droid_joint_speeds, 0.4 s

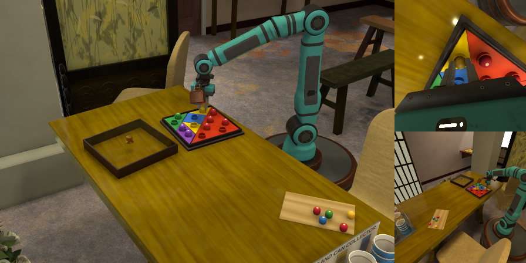R joints 32 -3 119 1 64 -68, 514 -276 53, 1 1 -100, -59 81 0, 25. Base. Camera 1700 1205 1041, -53 -68 -51, -79 61 0

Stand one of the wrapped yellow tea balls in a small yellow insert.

[0.00, 0.00, 0.00, 0.00, -0.01, 0.00, 0.64, 0.000, 0.000, 0.000]
